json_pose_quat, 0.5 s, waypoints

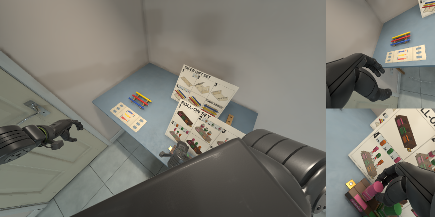R 240 -173 93, 0 1 -100, 67 -74 -1, 11, tips 7 29 103, 21 54 105, 5 51 104, -9 36 47, -18 35 42. L 421 244 320, 0 0 -100, -94 33 0, 36, tips 13 -15 104, 20 -63 105, 6 -63 105, -8 -34 55, -18 -32 50. Base. Camera 116 -24 759, 53 -22 -82, -38 -92 0
{"right": {"position": [0.240, -0.173, 0.093], "rotation": [0.004, -0.933, -0.360, -0.004], "gripper": 0.011, "thumb": [0.007, 0.029, 0.103], "index": [0.021, 0.054, 0.105], "middle": [0.005, 0.051, 0.104], "ring": [-0.009, 0.036, 0.047], "little": [-0.018, 0.035, 0.042]}, "left": {"position": [0.421, 0.244, 0.320], "rotation": [0.000, -0.577, 0.817, -0.001], "gripper": 0.036, "thumb": [0.013, -0.015, 0.104], "index": [0.020, -0.063, 0.105], "middle": [0.006, -0.063, 0.105], "ring": [-0.008, -0.034, 0.055], "little": [-0.018, -0.032, 0.050]}, "base": [0.000, 0.000, 0.000]}

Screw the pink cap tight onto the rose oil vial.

{"right": {"position": [0.239, -0.175, 0.093], "rotation": [0.001, -0.941, -0.339, 0.000], "gripper": 0.000, "thumb": [0.019, 0.044, 0.098], "index": [0.018, 0.043, 0.102], "middle": [0.005, 0.046, 0.102]}, "left": {"position": [0.422, 0.242, 0.320], "rotation": [0.000, -0.577, 0.817, 0.000], "little": [-0.017, -0.032, 0.050]}}
